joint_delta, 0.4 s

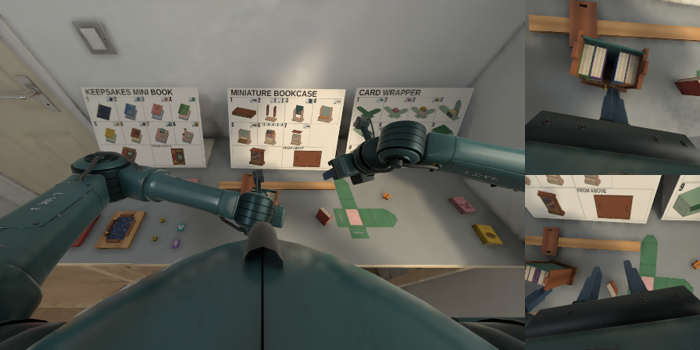R joints 76 64 -84 131 -121 72 54, 429 -205 164, 44 13 -89, 28 -96 0, 40. L joints 67 18 -99 122 -143 90 94, 352 -7 71, 44 -10 -89, -22 -98 1, 0. Torso joints 417. Base. Head 0 50. Camera 107 0 541, 65 0 -76, 0 -100 0

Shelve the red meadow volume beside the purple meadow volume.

R483514489518484485485494 L510502494527506514520540 B500500500
